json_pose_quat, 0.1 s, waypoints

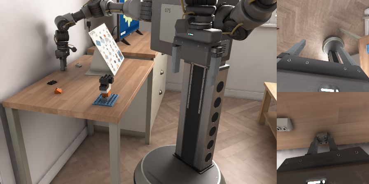R 382 -737 20, 3 -4 -100, 70 71 0, 30. L 459 372 307, 0 0 -100, 0 -100 0, 110. Base. Camera 952 759 516, -58 -72 -40, -79 62 2
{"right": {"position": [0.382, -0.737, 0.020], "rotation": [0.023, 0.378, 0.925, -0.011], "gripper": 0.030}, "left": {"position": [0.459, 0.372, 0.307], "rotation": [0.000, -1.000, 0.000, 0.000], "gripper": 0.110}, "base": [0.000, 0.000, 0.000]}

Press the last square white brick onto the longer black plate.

{"right": {"position": [0.383, -0.734, 0.050], "rotation": [0.023, 0.378, 0.926, -0.011], "gripper": 0.000}, "left": {"position": [0.459, 0.371, 0.308]}}
